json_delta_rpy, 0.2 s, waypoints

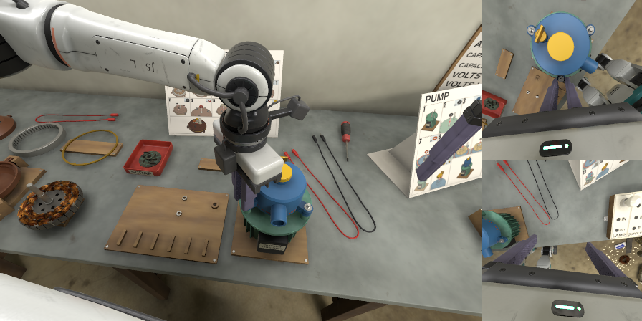R 441 -287 278, 0 0 -100, -11 -99 0, 128. L 376 76 183, 0 0 -100, -69 -72 0, 18. Base. Head 15 48. Camera 146 21 561, 65 17 -74, 26 -97 0

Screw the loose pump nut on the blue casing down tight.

{"right": {"position": {"x": -0.1, "y": -0.1, "z": 0.0}}, "left": {"position": {"x": -2.1, "y": -3.7, "z": 0.0}, "rotation": {"roll": 0.0, "pitch": 0.0, "yaw": 27.0}}, "head": {"pan": 0.1, "tilt": -0.1}}
